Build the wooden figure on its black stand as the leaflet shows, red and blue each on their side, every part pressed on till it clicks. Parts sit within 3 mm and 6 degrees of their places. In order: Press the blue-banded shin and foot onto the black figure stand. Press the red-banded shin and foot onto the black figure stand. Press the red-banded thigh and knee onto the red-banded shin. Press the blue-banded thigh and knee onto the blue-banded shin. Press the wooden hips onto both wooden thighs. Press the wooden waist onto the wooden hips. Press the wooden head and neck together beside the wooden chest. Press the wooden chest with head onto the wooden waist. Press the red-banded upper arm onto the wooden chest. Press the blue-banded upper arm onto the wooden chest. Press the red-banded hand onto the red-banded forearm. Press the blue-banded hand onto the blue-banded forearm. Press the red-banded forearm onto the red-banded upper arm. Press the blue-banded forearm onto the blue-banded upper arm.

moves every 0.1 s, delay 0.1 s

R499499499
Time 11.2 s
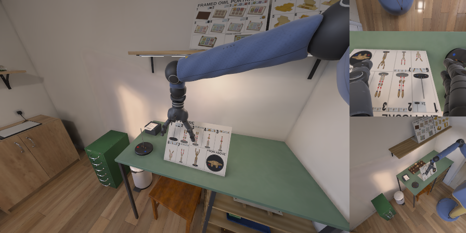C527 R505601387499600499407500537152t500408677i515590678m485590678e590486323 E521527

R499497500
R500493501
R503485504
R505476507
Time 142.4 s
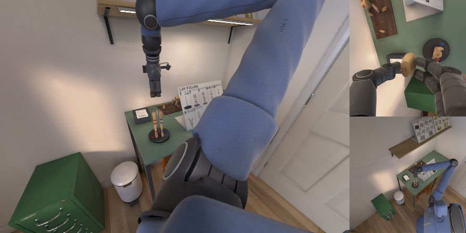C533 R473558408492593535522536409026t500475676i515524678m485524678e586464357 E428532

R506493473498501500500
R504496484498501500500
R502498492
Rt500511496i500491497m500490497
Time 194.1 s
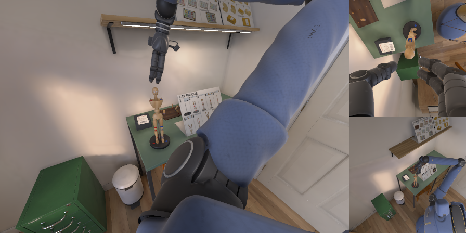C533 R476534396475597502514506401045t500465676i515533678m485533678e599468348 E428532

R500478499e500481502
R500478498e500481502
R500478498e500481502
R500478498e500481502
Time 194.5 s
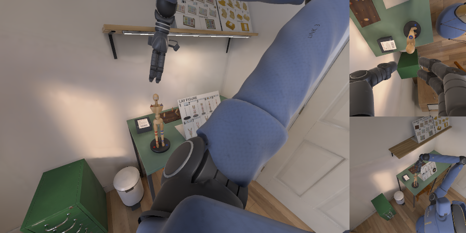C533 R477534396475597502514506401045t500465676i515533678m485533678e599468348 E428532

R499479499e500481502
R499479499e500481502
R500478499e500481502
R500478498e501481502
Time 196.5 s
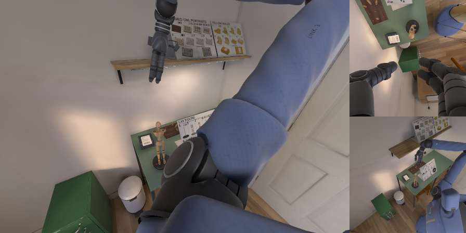C533 R477534396475597502514506401045t500465676i515533678m485533678e599468348 E428532

R499478498e500481502
R499478498e500481502
R499479498e500481502
R500482498e501483504
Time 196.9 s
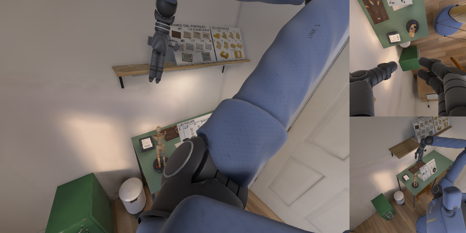C533 R476534396475597502514506401045t500465676i515533678m485533678e599469348 E428532

R500486498e502486505
R500489499e501490504
R500493499e500495502
R499496498
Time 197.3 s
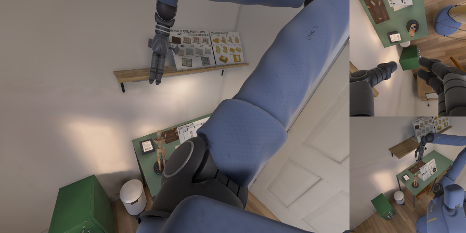C533 R477536396475597502514506401045t500465676i515533678m485533678e600470348 E428532

hold
hold
hold
B503502500
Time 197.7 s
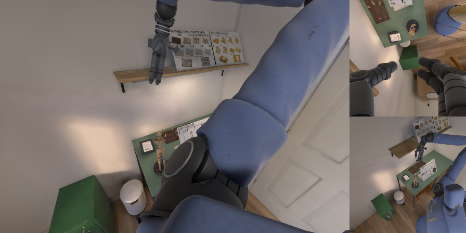C533 R476536396475597502514506401045t500465676i515533678m485533678e600470348 E428532

B513507499
B527513497
B539519495
B546523494
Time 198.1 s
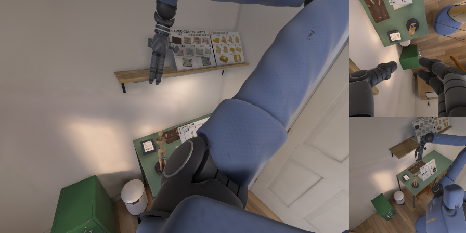C533 R476536396474597502514506401045t500465676i515533678m485533678e596470348 E428532

B549525494
B544522495
B535518496
B521511498
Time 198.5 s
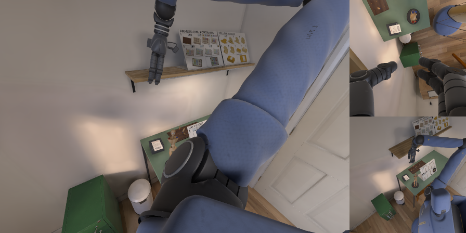C532 R477536396475597502514506401045t500465676i515533678m485533678e601470348 E428532

R511498500
hold
hold
hold
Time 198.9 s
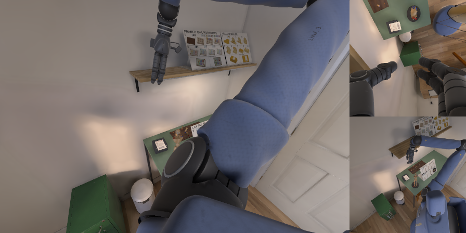C533 R478536397474597502514506401045t500465676i515533678m485533678e601470348 E428532

hold
hold
hold
hold
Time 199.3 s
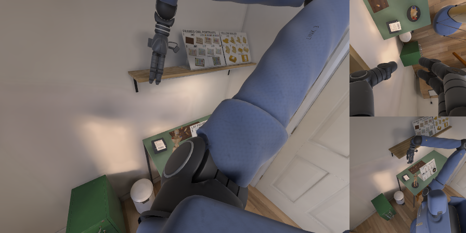C533 R476536396475597502514506401045t500465676i515533678m485533678e600470348 E428532

hold
hold
R497501496499501500500t500502500i500497500m500497500
R491504492498501499500t500509500i500496500m500495500
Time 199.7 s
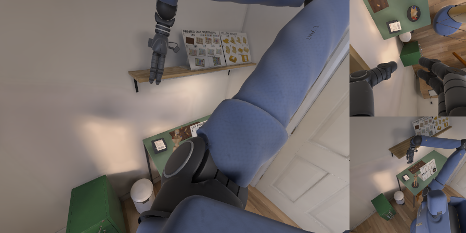C533 R476536396475597502514506401045t500465676i515533678m485533678e599470349 E428532

R483509487497502498500
R476514483495503497500t500504500i500496500m500495500
R470520477493505497500t500503500i500496500m500495500
R466525472491506496500i500496500
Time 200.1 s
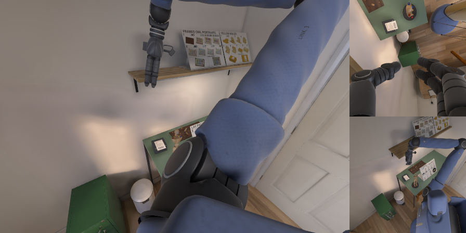C533 R471540392477597498511501401033t500473676i515529678m485528678e595469354 E428532

R466528468490508496500t500501500i500499500m500499500
R467529466489508496500t500508498i500494499m500494498
R469530464489508496500t500501500i500499500m500498500
R471531463488509495500t500507498i500494498m500494498
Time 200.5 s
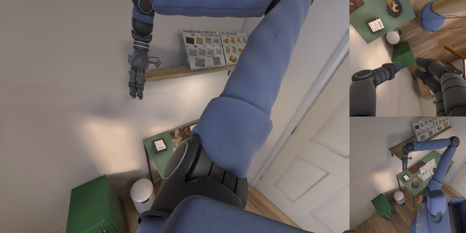C533 R455553378483598486498485401024t500477675i515524677m485523677e580473372 E428532

R473531462487510495500t500496502i500501501m500502501e471521537
R475530462487510495500
R477531461487510495500
R479531462486511495500
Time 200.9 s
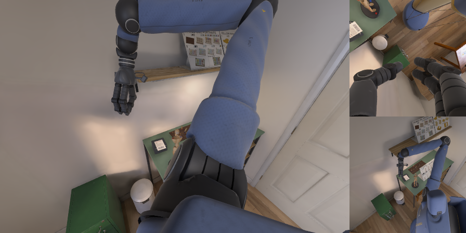C533 R444567363488595472483470406026t500475677i515524678m485523678e567481387 E428532

R481532462486511494500
R482532463486511494500
R483533463485512494500
R484533464485513493500
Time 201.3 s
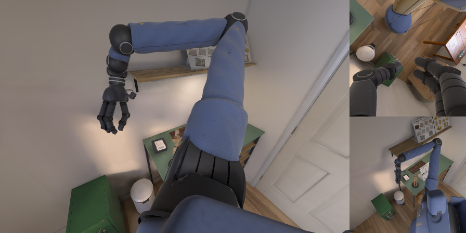C533 R436581347491589455465455418027t500474677i515524678m485524678e556496401 E428532

R485533466485513493500
R485534467484514492500
R486535469484515492500
R486536472484515491500
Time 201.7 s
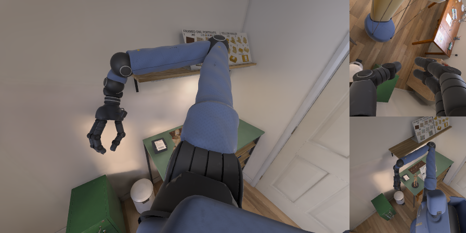C533 R429595333491578439445445438027t500474677i515524678m485524678e547514411 E428532

R487536477483516490500
R486537481483517490500
R486537487483518489500
R486538493483518488500
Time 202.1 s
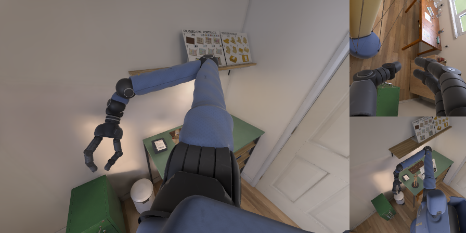C533 R423610324486564424425443466027t500474677i515524678m485524678e544534417 E428532

R486537503483519487500
R487535511484519487500
R489529518487516489500e522572498
R491523521491513490500e519564494
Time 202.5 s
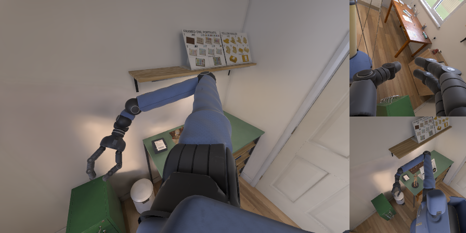C533 R418625327475547416411455501027t500474677i515524678m485524678e550559418 E428532

R492520524493512490500e517554492
R492521532493513490500e520553489
R494520541493514490500e521543488
R497520547494514489500e519531489
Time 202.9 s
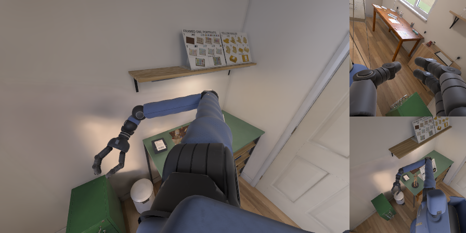C533 R414634340466541416408469522027t500474677i515524678m485524678e557580414 E428532

R500517550496513489500e515521491
R502515551497511490500
R503514552498511491500
R505512554500510492500
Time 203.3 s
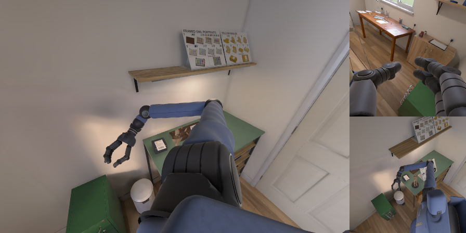C533 R414641361457541419410485541027t500474677i515524678m485524678e563588410 E428532

R508511555501510492500
R510510554502509492500e504493500
R512510554502509492500e504491500
R514508554503509493500e504489501
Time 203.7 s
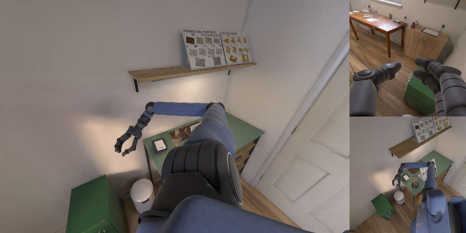C533 R418647385451546426416495553027t500474677i515524678m485524678e566588409 E428532

R516508554503508494500e502491501
R518508552504508494500e501491502
R518508549504507494500
R517507541504506495500
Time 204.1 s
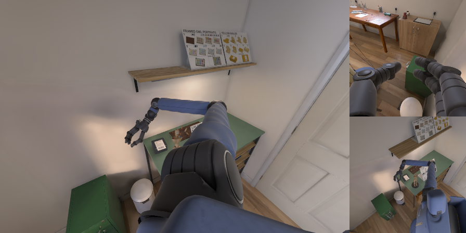C533 R425652408446553434423501564027t500474677i515524678m485524678e568587408 E428532

R514504532503505496500
R510502521503503497500
R506499511
R503498503
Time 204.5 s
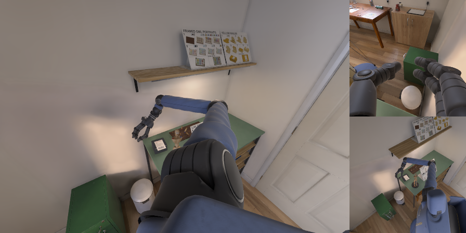C533 R430655420445557439427502568027t500474677i515524678m485524678e568586408 E428532

R501498500
hold
hold
R503499502501501500500
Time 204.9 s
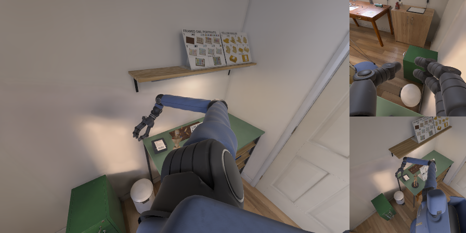C533 R430655421445558439427502568027t500474677i515524678m485524678e568585408 E428532

R506500508501502499500
R511502517501503498500
R515504525502504498500
R522507533503505497500e501492501
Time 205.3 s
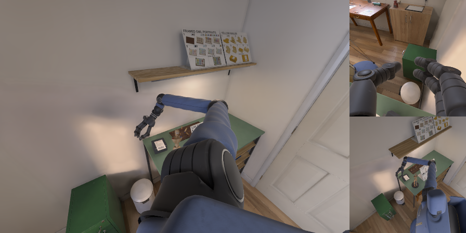C533 R433656427444559442429503571027t500474677i515524678m485524678e569586408 E428532

R527508539504506496500e502490501
R531508541505506496500
R533509541505507496500
R535510540505507497500
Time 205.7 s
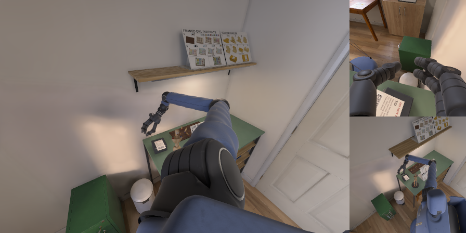C533 R445660444443565450436502576027t500474677i515524678m485524678e572585407 E428532

R537510538505506497500
R539510536504506497500e503495499
R540511534504506498500e504494499
R543512533505506498500e506496498
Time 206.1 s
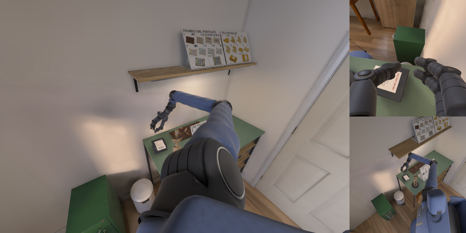C533 R460665461441570459443500582027t500474677i515524678m485524678e575585405 E428532

R545512531505506498500e506498498
R546512528504506499500e506499498
R547512526504506499500
R549514523504506500500
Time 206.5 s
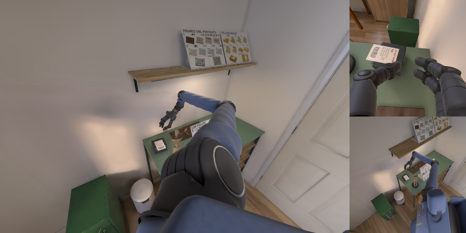C533 R479671474439572468450496587027t500474677i515524678m485524678e580586402 E428532

R550514520503505500500
R551514518502505501500
R552514516502505501500
R553516511502505502500
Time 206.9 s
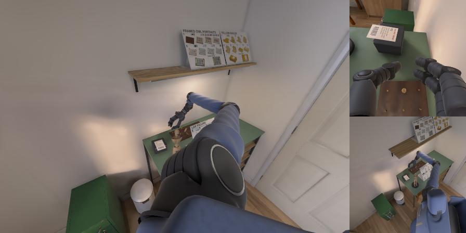C533 R500677483436573476457492590027t500474677i515524678m485524678e584588399 E428532

R552515508501504503500e500496500
R553516505500504504500e495494503
R551515503500504504500
R545513500500503504500
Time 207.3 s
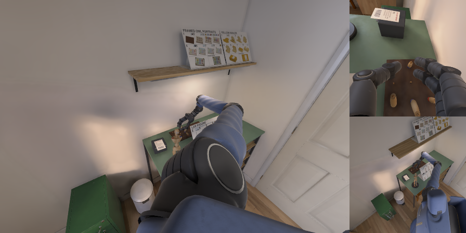C533 R522684488431569480463489592027t500474677i515524678m485524678e586587397 E428532

R536511497500502503500
R522506496499502502500
R514504495
hold
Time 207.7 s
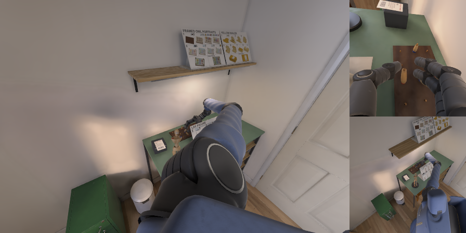C533 R536689488427566482467488594027t500474677i515524678m485524678e585587398 E428532

R500499495500500500500
hold
hold
R498501495
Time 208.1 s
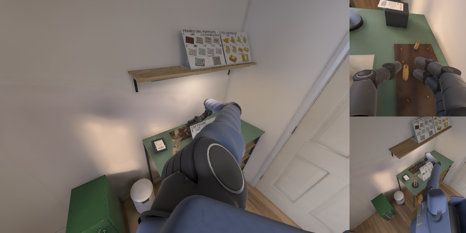C533 R538689488427566482467489594027t500474677i515524678m485524678e584587399 E428532

R498506495
R497513496
R496518496
R496521496
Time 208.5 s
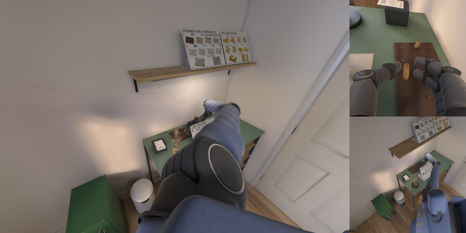C533 R537694488427565482467489594027t500474677i515524678m485524678e581588400 E428532

R497521495500500500500
R498515495
R498508496501500500500
R499502496
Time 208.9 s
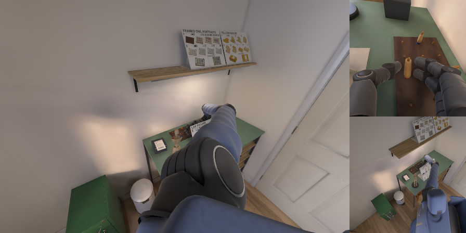C533 R537702487426565481466489594027t500474677i515524678m485524678e578591401 E428532

hold
R499498495
hold
R499498496500500500500t500505500i500496500m500496500
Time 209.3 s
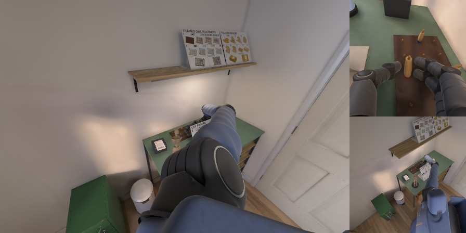C533 R537703488426565482466489593027t500474677i515524678m485524678e578591401 E428532

Rt500506500i500495500
R500497496t500506500i500495500m500495500
Rt500506500i500495500m500495500
Rt500506500i500495500m500495500
